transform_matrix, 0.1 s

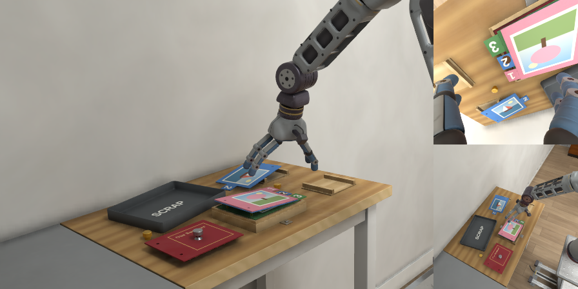R 805 -13 93, 27 -4 -96, 39 92 7, 126, tips 19 -86 139, 18 90 137, -18 89 137, -18 -89 137. Base. Camera -68 998 492, 72 -65 -24, -68 -73 -6
matrix: -0.882 0.388 0.267 0.805 0.391 0.919 -0.044 -0.013 -0.262 0.066 -0.963 0.093; gripper: 0.126; thumb: 0.019 -0.086 0.139; index: 0.018 0.090 0.137; middle: -0.018 0.089 0.137; ring: -0.018 -0.089 0.137
base: 0.000 0.000 0.000

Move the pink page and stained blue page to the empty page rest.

matrix: -0.676 0.712 0.190 0.800 0.724 0.690 -0.007 0.027 -0.136 0.133 -0.982 0.095; thumb: 0.019 -0.079 0.144; index: 0.018 0.079 0.144; middle: -0.018 0.080 0.144; ring: -0.018 -0.080 0.144
